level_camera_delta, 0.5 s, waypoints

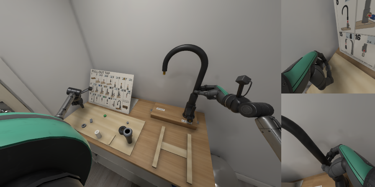R 294 306 418, -68 40 61, 66 -1 75, 19, tips 22 31 123, 22 66 125, 5 64 125, -10 43 56, -22 42 51. L -511 514 560, -5 100 -4, 73 1 -68, 8, tips 18 -31 106, 19 -62 108, 6 -45 63, -10 -43 56, -22 -42 51. Base. Head 32 31. Camera 1340, -3 59 81, 100 5 0

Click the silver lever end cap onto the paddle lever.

R500501501499500501485t503535482i498481493m500484493r500500500l500500500 L615480473481555527492t500491496i502511494m500501500r500500499l501500501 B500500500
